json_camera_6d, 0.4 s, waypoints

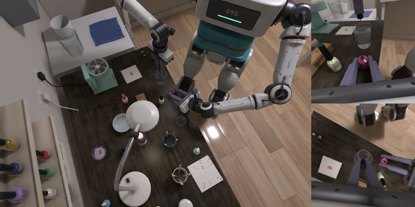R 27 -184 1017, 4 40 92, 68 66 -32, 16. L 91 -65 1092, -57 -37 73, 73 -63 25, 31. Base. Camera 994, -4 -40 -91
{"right": {"position": [0.027, -0.184, 1.017], "rotation": [0.731, -0.635, 0.249, 0.681, 0.660, -0.316], "gripper": 0.016}, "left": {"position": [0.091, -0.065, 1.092], "rotation": [-0.374, -0.678, -0.633, 0.732, -0.635, 0.247], "gripper": 0.031}, "base": [0.000, 0.000, 0.000]}

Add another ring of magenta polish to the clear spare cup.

{"right": {"position": [0.028, -0.178, 1.028], "rotation": [0.732, -0.634, 0.250, 0.681, 0.661, -0.315], "gripper": 0.010}, "left": {"position": [0.092, -0.065, 1.092], "rotation": [-0.373, -0.677, -0.634, 0.732, -0.635, 0.247], "gripper": 0.026}, "base": [0.000, 0.000, 0.000]}
